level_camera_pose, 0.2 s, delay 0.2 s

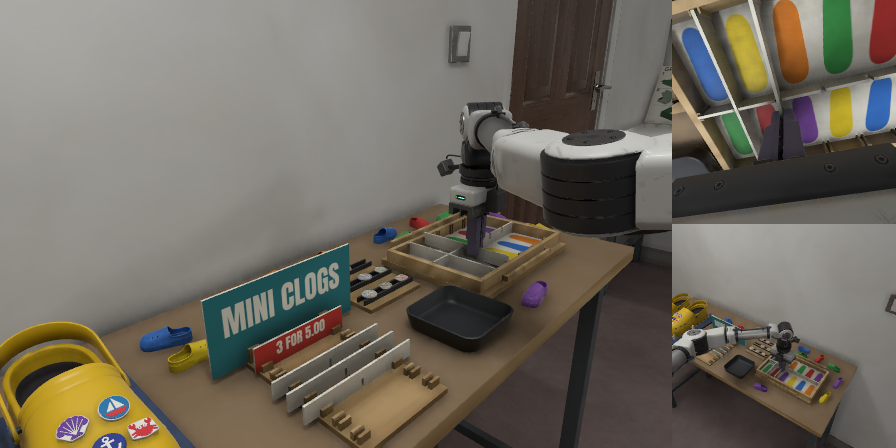R 241 341 814, 0 100 0, 72 -1 69, 2. Base. Camera 385, -1 33 94, 100 3 0
R560585454500600500572499569002 B500500500

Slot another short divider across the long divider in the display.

R560587454500600500573499569000
